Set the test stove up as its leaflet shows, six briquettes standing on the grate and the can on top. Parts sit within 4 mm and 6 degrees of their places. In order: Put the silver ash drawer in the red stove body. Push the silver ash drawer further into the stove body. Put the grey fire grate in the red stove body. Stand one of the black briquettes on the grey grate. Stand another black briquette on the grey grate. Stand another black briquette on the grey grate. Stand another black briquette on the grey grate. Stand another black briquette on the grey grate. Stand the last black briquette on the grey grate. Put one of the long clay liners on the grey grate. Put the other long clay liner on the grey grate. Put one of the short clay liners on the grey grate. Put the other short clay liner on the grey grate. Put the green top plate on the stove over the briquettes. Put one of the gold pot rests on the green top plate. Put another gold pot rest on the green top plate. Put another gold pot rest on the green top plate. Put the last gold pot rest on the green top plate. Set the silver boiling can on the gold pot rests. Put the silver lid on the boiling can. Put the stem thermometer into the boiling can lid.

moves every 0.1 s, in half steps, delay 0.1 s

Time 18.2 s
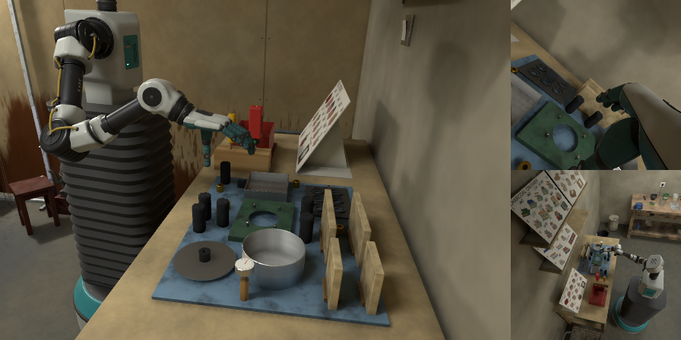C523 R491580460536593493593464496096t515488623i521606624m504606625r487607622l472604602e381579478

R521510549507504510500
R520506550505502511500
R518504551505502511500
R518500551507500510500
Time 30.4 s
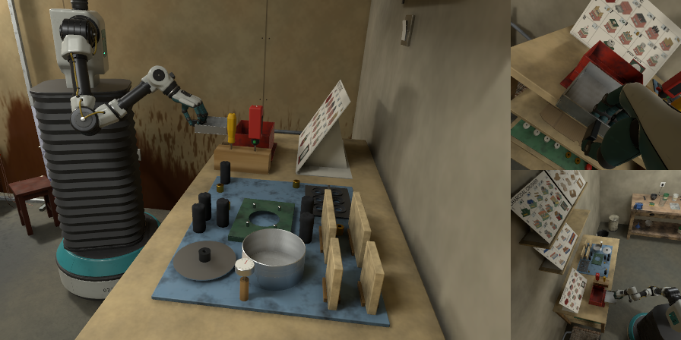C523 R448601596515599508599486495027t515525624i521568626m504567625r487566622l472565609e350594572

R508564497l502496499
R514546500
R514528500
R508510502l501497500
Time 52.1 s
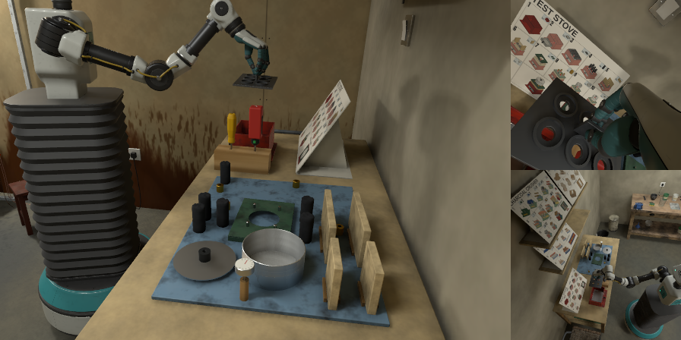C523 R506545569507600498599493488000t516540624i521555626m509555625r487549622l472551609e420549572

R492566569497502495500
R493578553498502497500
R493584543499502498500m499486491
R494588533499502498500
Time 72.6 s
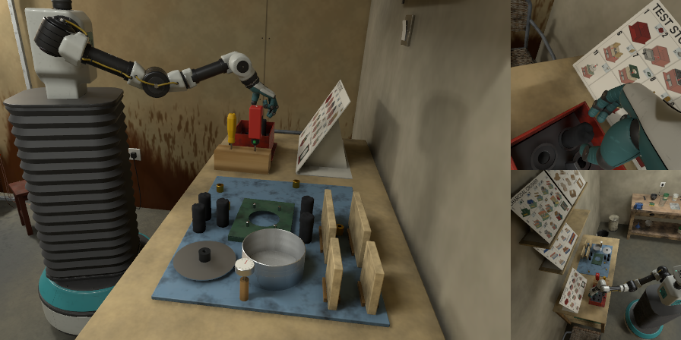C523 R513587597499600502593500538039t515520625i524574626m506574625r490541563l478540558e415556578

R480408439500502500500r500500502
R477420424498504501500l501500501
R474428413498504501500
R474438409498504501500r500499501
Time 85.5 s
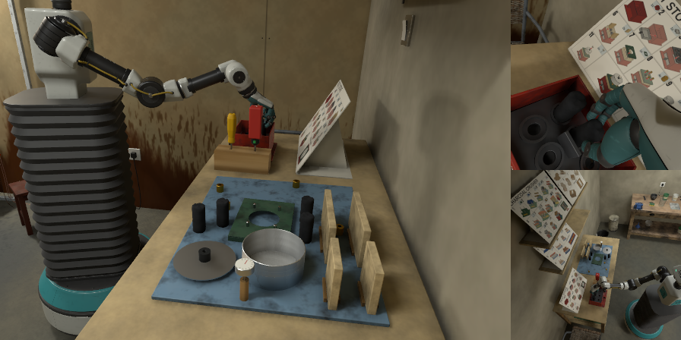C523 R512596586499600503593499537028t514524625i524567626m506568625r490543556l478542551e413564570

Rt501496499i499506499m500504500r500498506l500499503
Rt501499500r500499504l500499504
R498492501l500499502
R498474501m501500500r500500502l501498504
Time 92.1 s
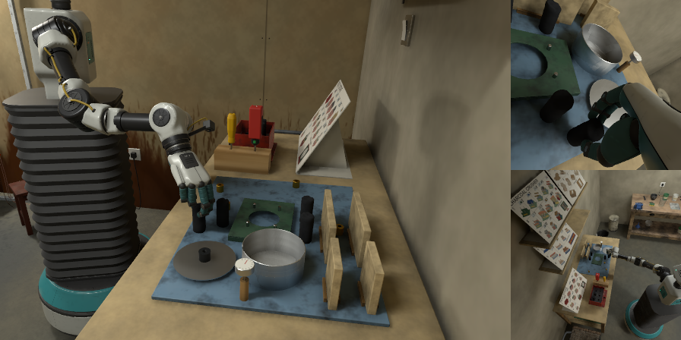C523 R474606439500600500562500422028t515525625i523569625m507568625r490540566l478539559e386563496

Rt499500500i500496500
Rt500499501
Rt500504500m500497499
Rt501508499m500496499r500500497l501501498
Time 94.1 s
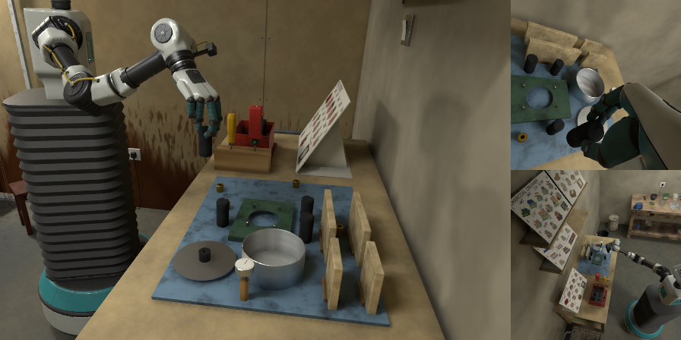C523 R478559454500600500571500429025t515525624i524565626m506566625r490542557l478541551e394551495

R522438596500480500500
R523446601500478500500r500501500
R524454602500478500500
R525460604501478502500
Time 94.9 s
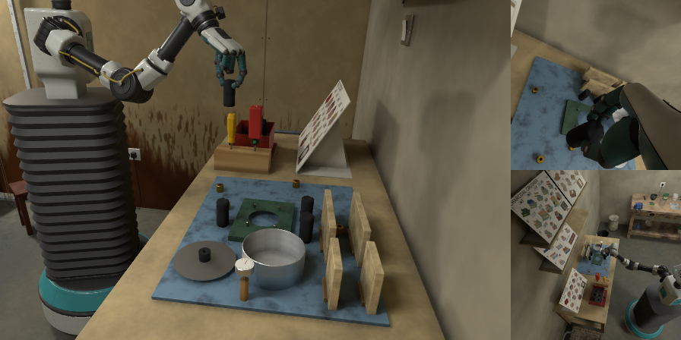C523 R489540496500600499589500455025t515525624i524565626m506565625r490543556l478541551e415549521

R527488610500476500500
R527494610500476500500
R527498610500476500500
R527504610500476500500
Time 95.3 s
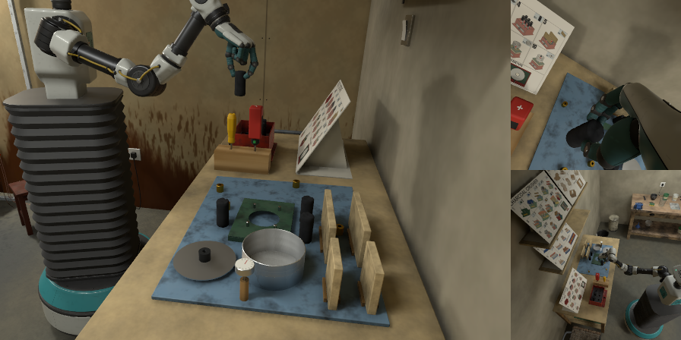C523 R496538520500600500596500472025t515525624i524565626m506565625r490543556l478541551e421548537

R527510610500476500500
R526516608502476499500
R525524607502476499500
R525534604500478500500
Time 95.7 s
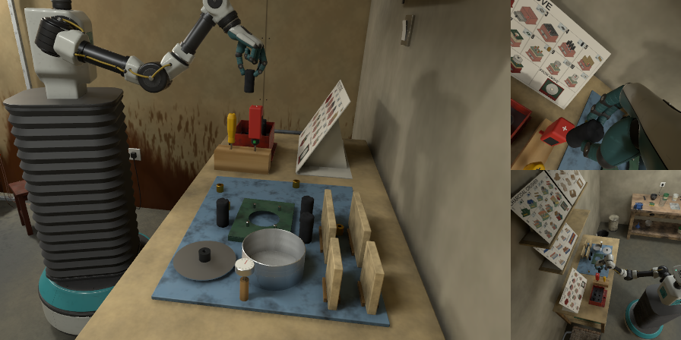C523 R502540543500600500599500489025t515525624i524565626m506565625r490543556l478541551e423548553

R525544600500478500500
R522558592502480499500
R518572580502482499500
R513584561499488498500
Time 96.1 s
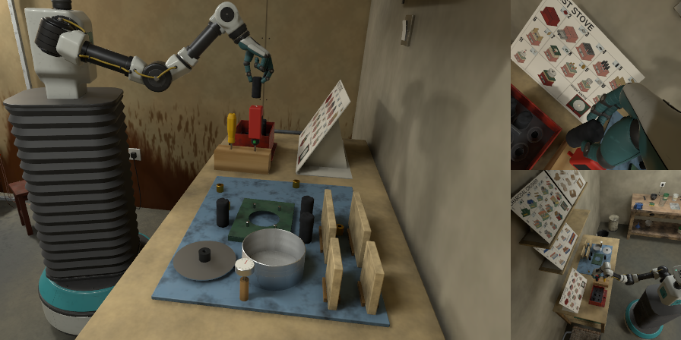C523 R508551564499600500600501505025t515525624i524565626m506565625r490543556l478541551e421550565

R508596540499492498500t500509498m500496498
R503598522t500508498
R500588510502498499500
R498568504m500497499
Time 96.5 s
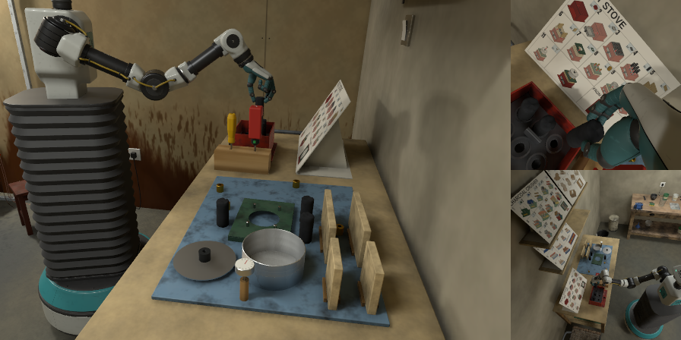C523 R510571573500600499599500512025t515525624i524565626m506565625r490543556l478541551e416559569

R497548502
R497528502
R497510502
hold
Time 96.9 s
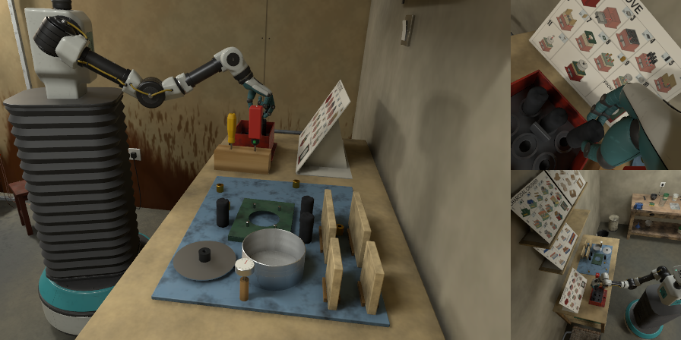C523 R510583574500600500599500512025t515525624i524565626m506565625r490543556l478541551e413564569

hold
hold
R498506501
R497518499501500497500
R497524499502500496500
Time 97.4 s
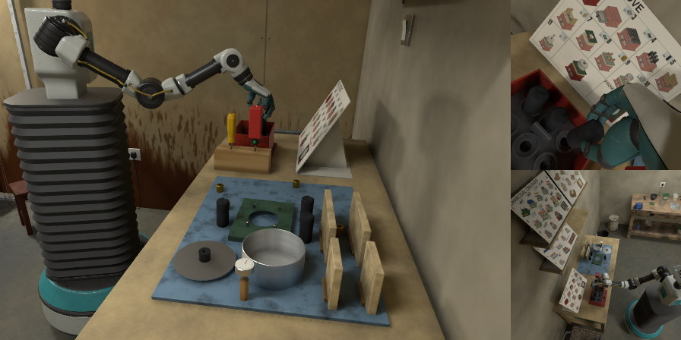C523 R510584574500600500599500512025t515525624i524565626m506565625r490543556l478541551e413565569

R497524499502500496500
R497526499
R496530501
R498524501
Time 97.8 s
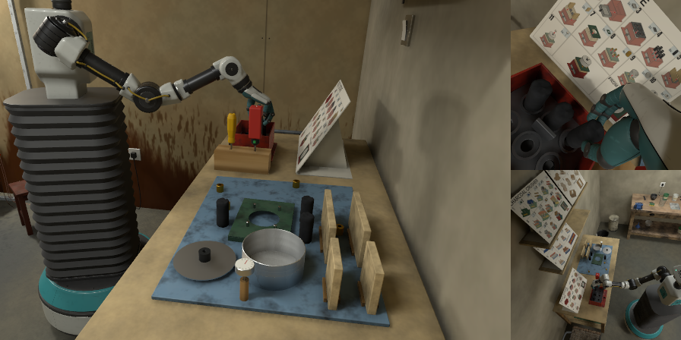C523 R510590573502600501599498512025t515525624i524565626m506565625r490543556l478541551e410568568

R498516501
R498508501
R497506502
hold
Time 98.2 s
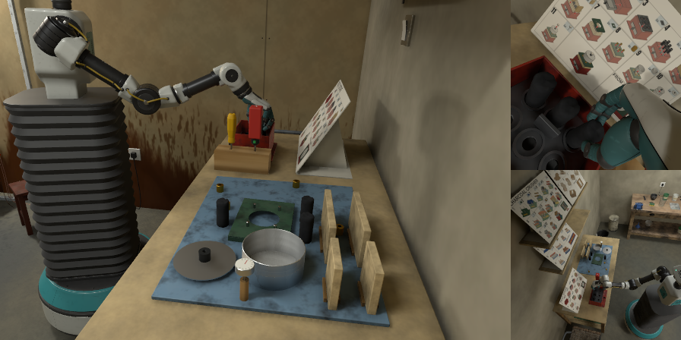C523 R510595573502600501599498512025t515525624i524565626m506565625r490543556l478541551e409570567

hold
hold
Rt500504499i500498499m500498499
Rt501500500i500499500m500499500
Rt500498500i500502500m500502500
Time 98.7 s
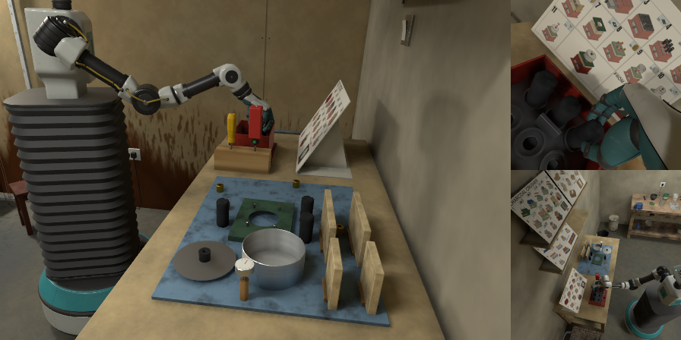C523 R510595573502600501599498512026t515524624i524565626m506566625r490543556l478541551e409570567

Rt500496500i500505500m500505500
Rt500494500i500510500m500508500r500499502l500499502
Rt500495500r500498504l500499504
Rt500499500i500504499r500499503l500499503
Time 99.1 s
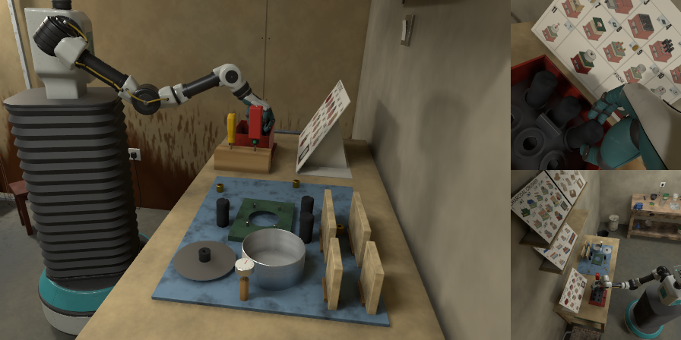C523 R510595573502600501599498512037t515519624i524572626m506572625r490542557l478541552e409570567

Rr500499507l501499505
R498484501i500499500r500499505l501499504
R498462501r500499505l501499504
R497434502
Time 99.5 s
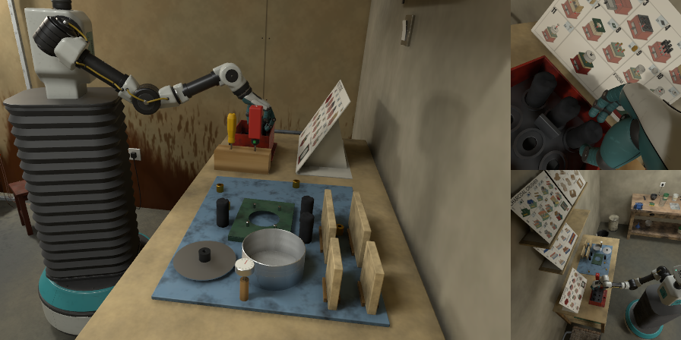C523 R510594573502600501599498512040t515519624i524574625m506574625r490540564l479539558e409570567

R497412502
R499396506500498500500
R500388507
R502388511500496500500
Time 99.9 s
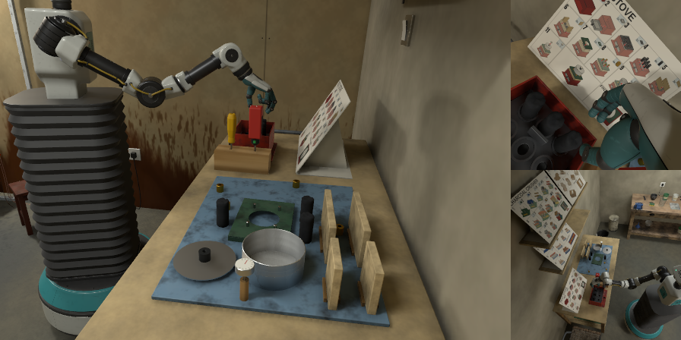C523 R511575574502600501599497513039t515519624i524574626m506574625r490540566l479539559e413564568

R503400515498496501500
R504422517498496501500
R505444518498496501500
R504466517498496501500
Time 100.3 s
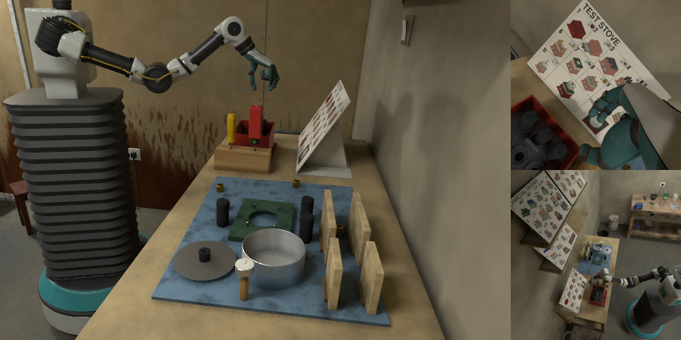C523 R512557576502600501599498516039t515519624i524574626m506574625r490540566l479539559e419551571

hold
hold
R498496501
hold
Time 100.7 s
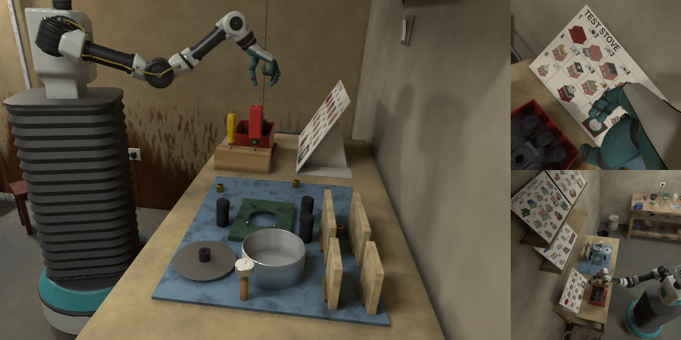C523 R513554578501600500599499517039t515519624i524574626m506574625r490540566l479539559e421547572

hold
B500498499
B499494496
B497487492
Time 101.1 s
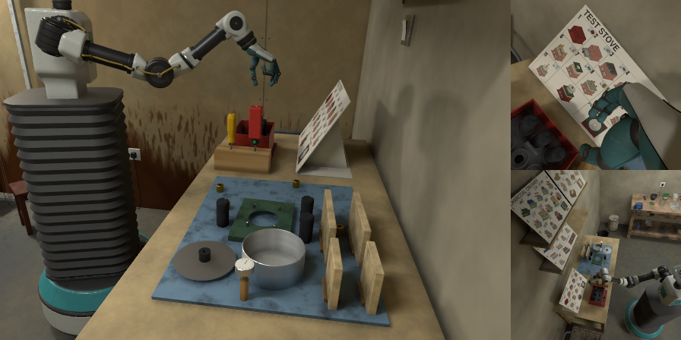C523 R513554577501600500599499517039t515519624i524574626m506574625r490540566l479539559e421547571

B496479487
B495472483
B493466479
B492461475
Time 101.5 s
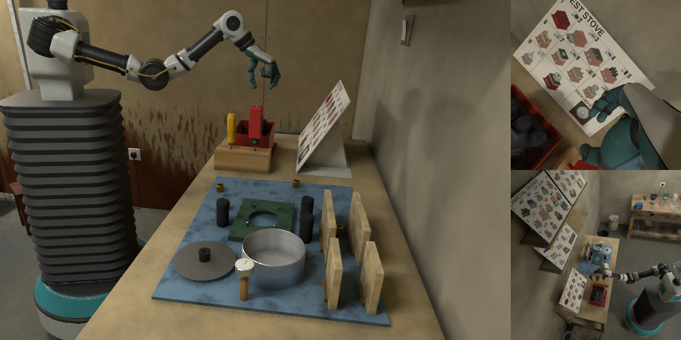C523 R511554560501600500599499512039t515519624i524574626m506574625r490540566l479539559e420547560

B491458473
B491454471
B490451469
B490450468
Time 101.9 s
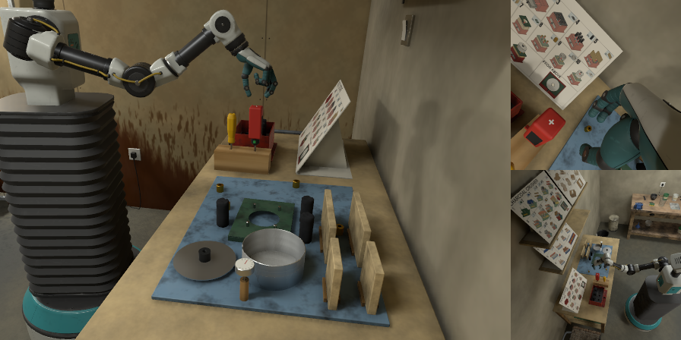C523 R507554525501600500600499504039t515519624i524574626m506574625r490540566l479539559e416547534

B489448467
B489449468
B490451469
B490454471
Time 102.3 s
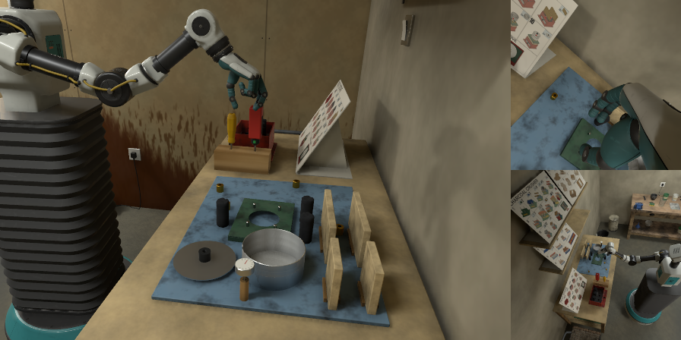C523 R498554485501600500600499494039t515519624i524574626m506574625r490540566l479539559e408547503

B491457473
B492462476
R498496504 B494467479
R499498506500500500500 B495472482
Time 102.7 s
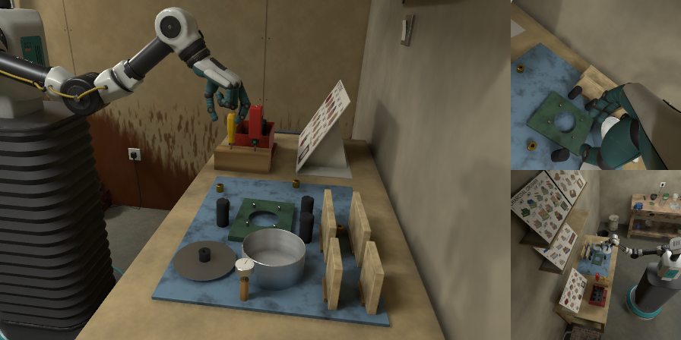C523 R488554454501600500599499486039t515519624i524574626m506574625r490540566l479539559e400547479

B496479487
B497486491
B499494496
hold
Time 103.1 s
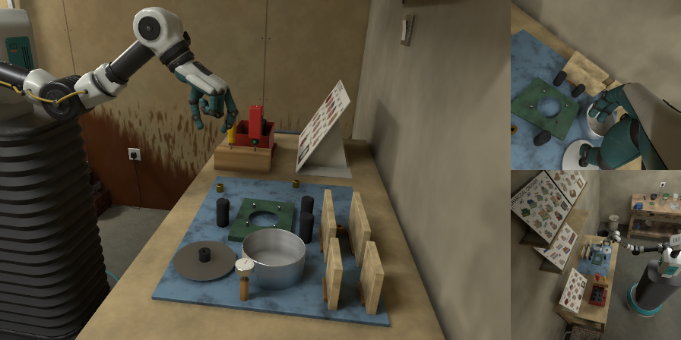C523 R483554440501600500599499483039t515519624i524574626m506574625r490540566l479539559e394547466

R499496506
hold
hold
hold
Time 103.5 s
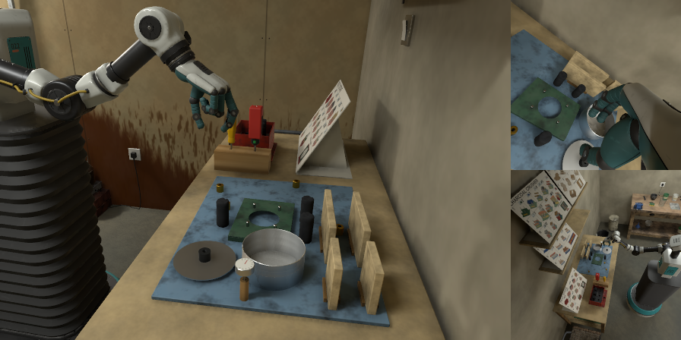C523 R483554441501600500599499483039t515519624i524574626m506574625r490540566l479539559e394547466

hold
hold
hold
R505516511500498500500t500498500i500503500m500502500
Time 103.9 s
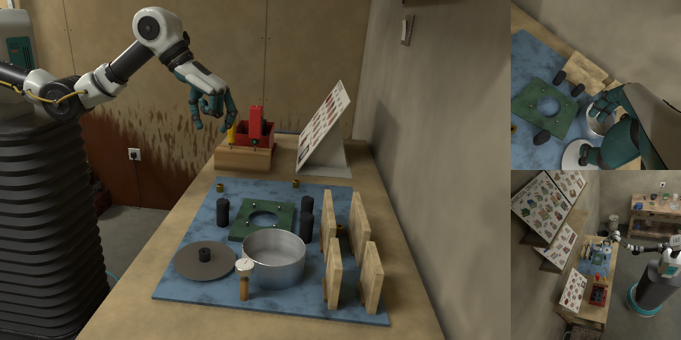C523 R483554440501600500599499483039t515519624i524574626m506574625r490540566l479539559e394547465

R510540518500496500500
R512570521498496501500m500502500
R512586521498496501500
R511600519500496500500
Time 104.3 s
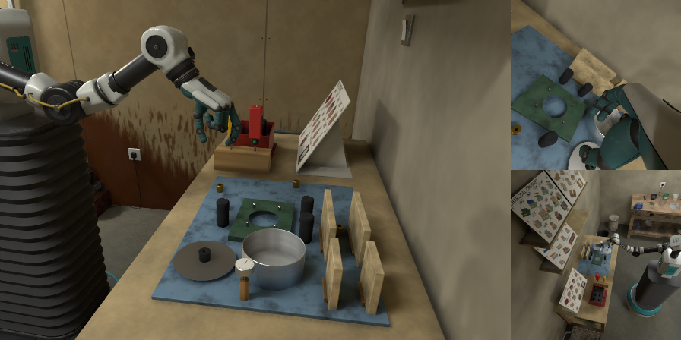C523 R485565443501600500599499485043t515518624i524577626m506576625r490540566l479539559e393551467

R510604518500496500500
R505600514
R502588511500498500500
R500572507
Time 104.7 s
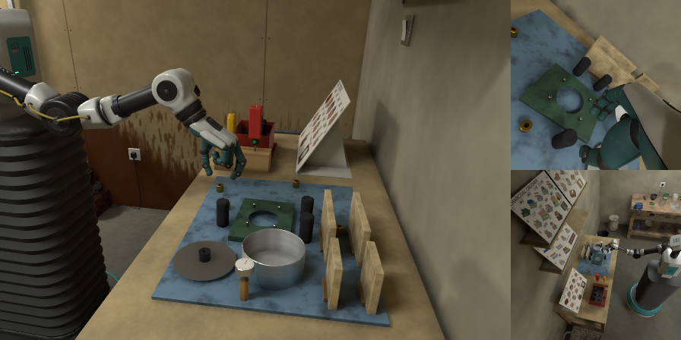C523 R487587446500600500599500488044t515517624i524577626m506576625r490540566l479539559e390559469

R501552504
R499524503
R498504501
hold
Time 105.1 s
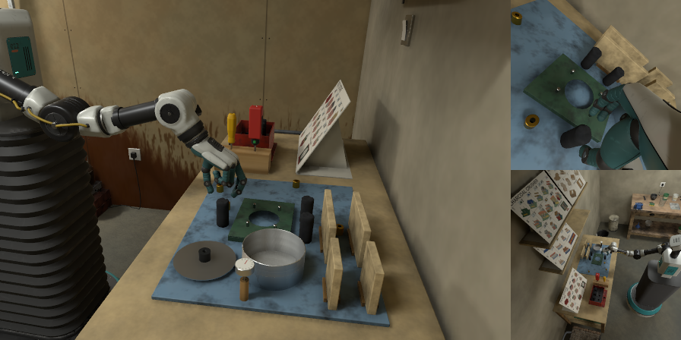C523 R488597447500600500599500488044t515517624i524577626m506576625r490540566l479539559e388562470

hold
hold
hold
R498498501
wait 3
R497516502
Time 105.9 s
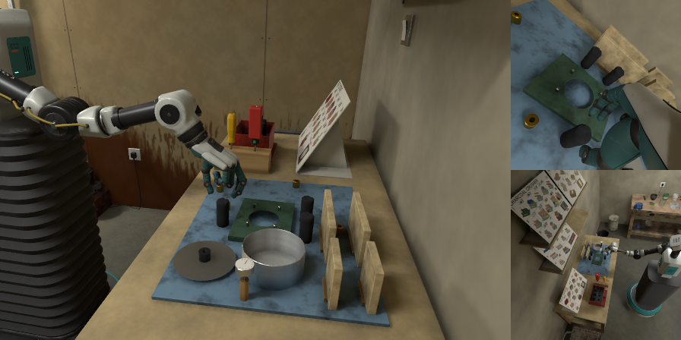C523 R488597446500600500599500488044t515517624i524577626m506576625r490540566l479539559e388562469

R497536502
R497542502
R498530501
R498514501
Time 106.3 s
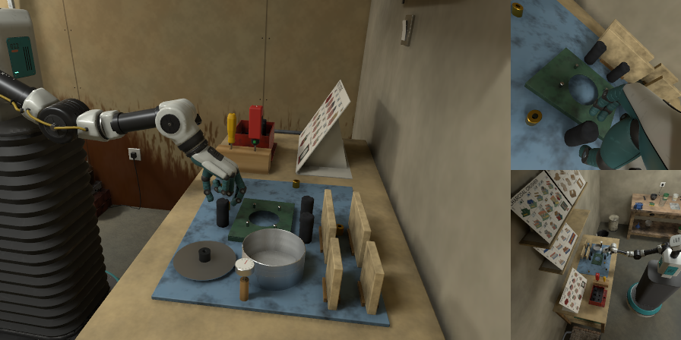C523 R487604446500600500599500488044t515517624i524577626m506576625r490540566l479539559e387563469

hold
hold
Rt500505501i500494500m500495500
hold
Rt500505500i500494500m500495500
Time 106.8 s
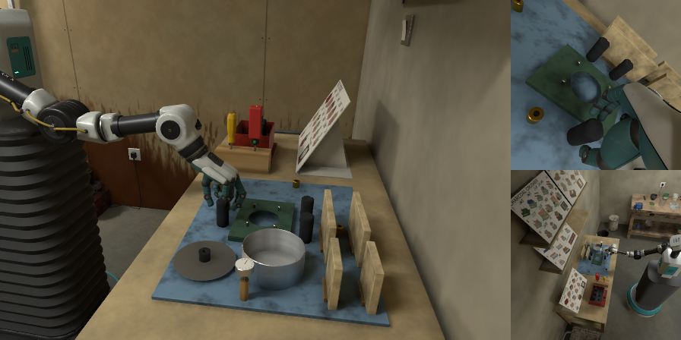C523 R487606446500600500599500488042t515518624i524576626m506575625r490540566l479539559e387563469

Rt500505500i500494500m500495500
Rt500506500i500494500m500495500
Ri500493500m500495500
Rt500500499i500498500m500495500
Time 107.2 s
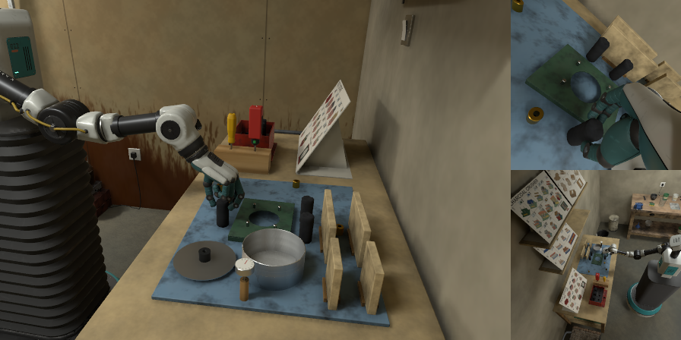C523 R488606446500600500599500488029t515524625i524568626m506568625r490540566l479539559e387563469

Rt500500499m500495500
R497498502t500506499i499496499m500499500
Rt501512498i499494499m500499499r500500499l500500499
Rt501514497i499494498m500499498r500500497l501500497
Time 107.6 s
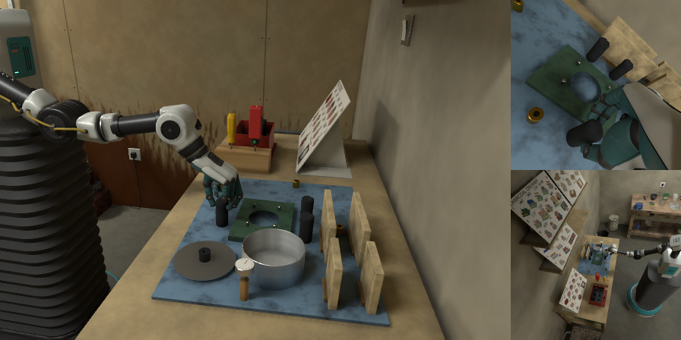C523 R487606446500600500599500488027t515523625i524566626m506565626r490540566l479539559e387564469

Rt501512498i499493498m500497498
R499494503t501510498r500500497
R499478503m500496499r500500497l501500497
R499456503t501510498
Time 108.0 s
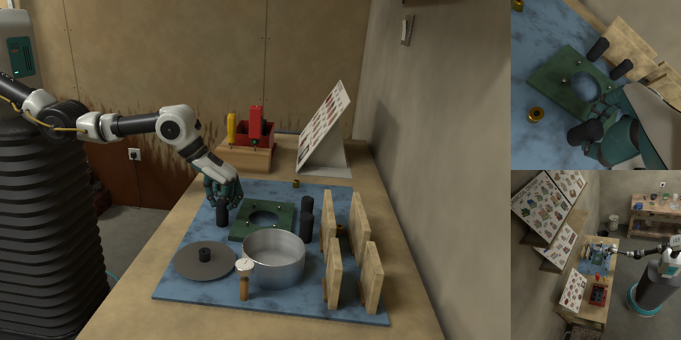C523 R487606446500600500599500488025t515526625i524566626m506566625r490540563l479539556e387564469

R497430502
R497410502t501511498r500501497l500501498
R497394502500498500500
R498386504i499492498m500496498r500501497l500501498
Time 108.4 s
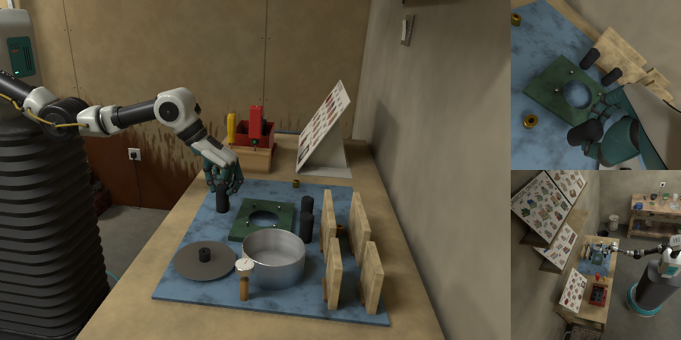C523 R487593446500600500599500488025t515526625i524566626m506566625r490540560l479539554e388561469

R496382505t501512497m500495498
R496380508500498500500t501513497r500501498l500501499
R494382509500496500500
R494382509t502513497r499501499
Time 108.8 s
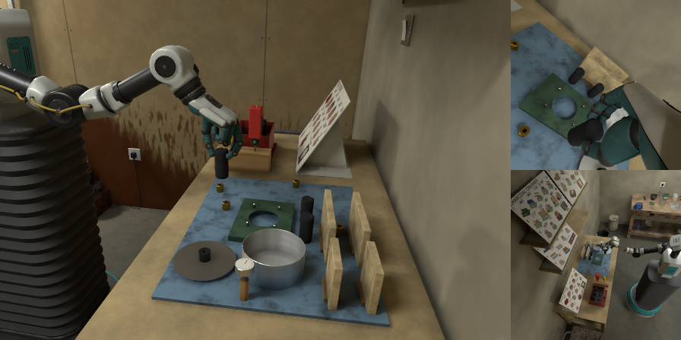C523 R487570447500600500599500489025t515526625i524566626m507566625r490541557l479540552e393552469

R492394510500496500500
R491408511500494500500r499501499l500501499
R490430514498494501500
R490454514499494503500
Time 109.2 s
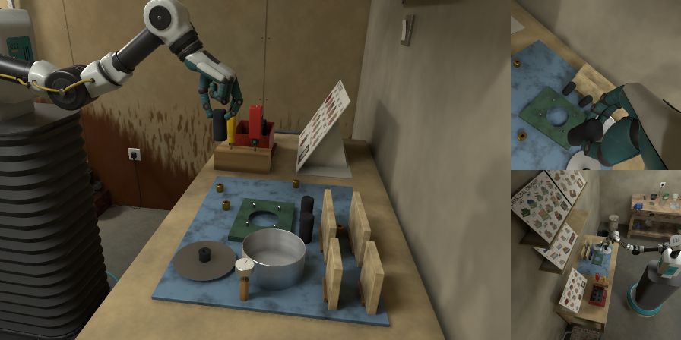C523 R486548448501600500600499493025t515526625i524566626m507566625r490542556l478541551e397540469

R494474509
R498490504500498500500
R497496502
hold
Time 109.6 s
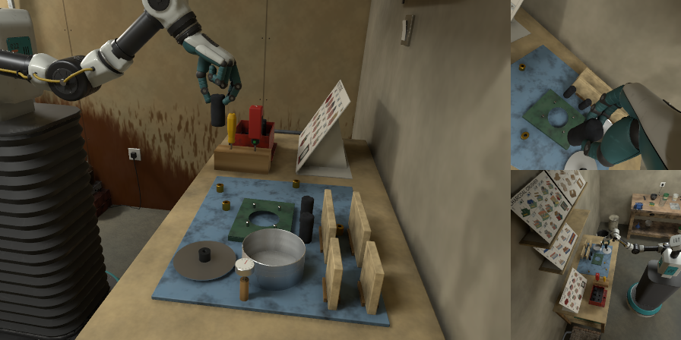C523 R485542450499600500600501496025t515526625i524566626m507566625r489542556l478542551e398536469

hold
hold
B501499505
B503499515
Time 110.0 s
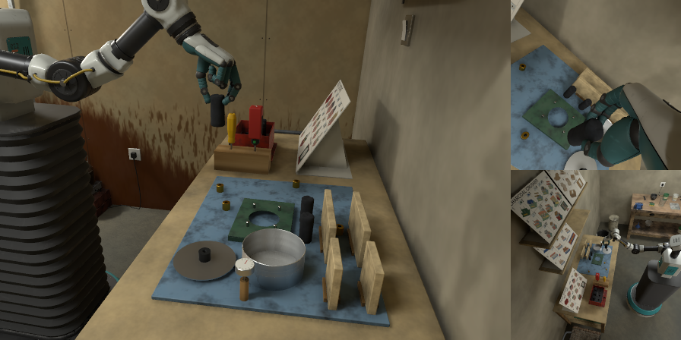C523 R485542450500600500600500496025t515526625i524566626m507566625r490542556l478542551e398536469

B505498526
B507497536
B509496545
B511495554
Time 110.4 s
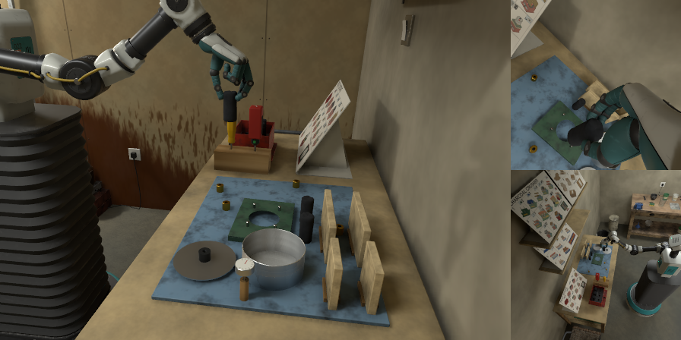C523 R493542464500600500600500505025t515526625i524566626m507566625r489542556l478542551e403536474

B513494562
B514494568
B515494573
R498496504 B516494577
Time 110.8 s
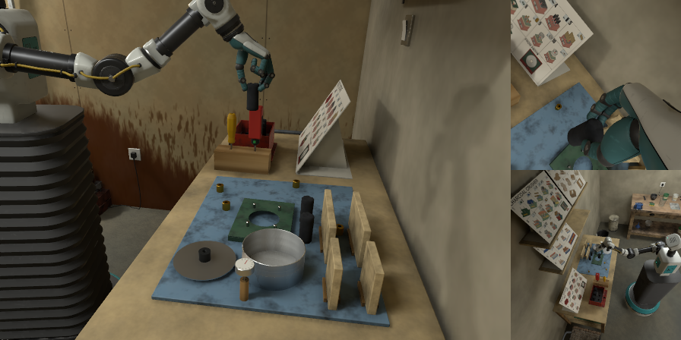C523 R506542494500600500597500524025t515526625i524566626m507566625r489542556l478542551e415536487

B516494580
B516494578
B516494579
B515494576
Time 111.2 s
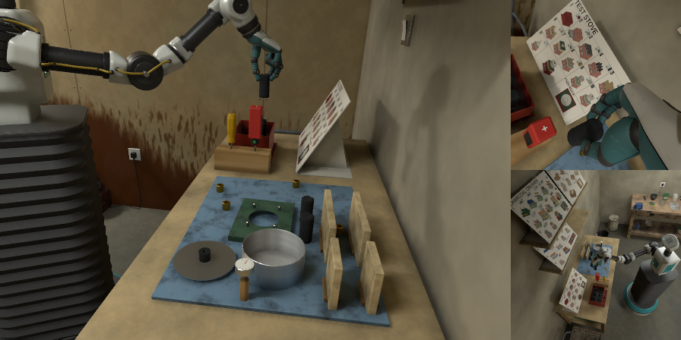C523 R513542536500600500589500546025t515526625i524566626m507566625r489542556l478542551e427536507

B515494572
B514494565
R496496501502500499500 B512495560
B510496552
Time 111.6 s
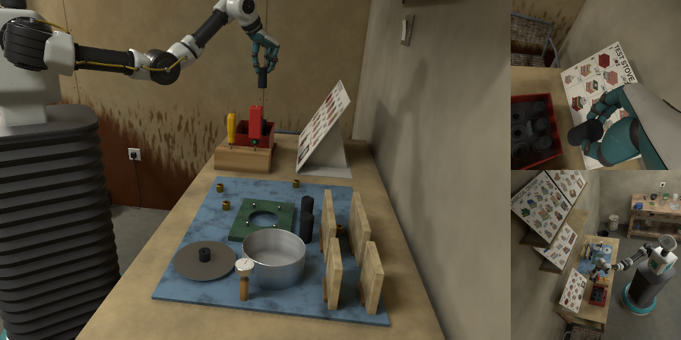C523 R511542574500600500577500564025t515526625i524566626m507566625r489542556l478542551e433536527

B509496543
B507497534
B504498522
B502499512
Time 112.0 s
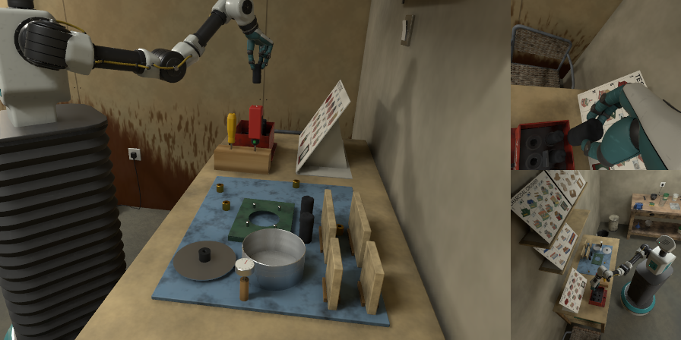C523 R506542595500600500569500573025t515526625i524566626m507566625r489542556l478542551e434537540

hold
hold
hold
hold
